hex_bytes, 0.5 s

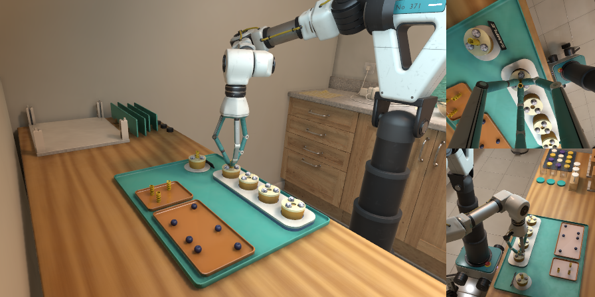R 40 350 827, 0 100 0, 95 0 -32, 8, tips 0 -11 199, 9 4 199, -9 5 200. Base. Camera 414, 1 35 94, 100 -4 0

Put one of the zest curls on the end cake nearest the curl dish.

802808804800800800F178007C080F84B83C81D7AD83B81B800800800
